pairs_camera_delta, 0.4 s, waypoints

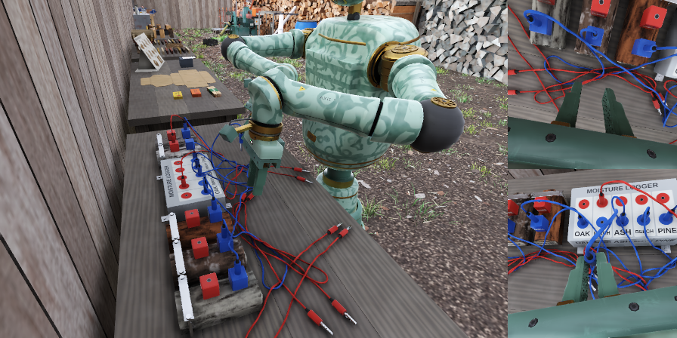R -30 -102 898, -57 82 10, -51 -44 74, 12. L 2 37 658, -15 88 46, -31 -48 82, 28. Base. Camera 578, 0 -86 -51

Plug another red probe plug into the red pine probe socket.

R: position x=-71 y=+22 z=-15 rotation rx=+0.2 ry=+3.6 rz=+2.0 grip=-12 | L: position x=+19 y=+36 z=-18 rotation rx=+2.5 ry=+26.5 rz=-4.2 | base forward=+0 left=+0 turn_left=+0.0
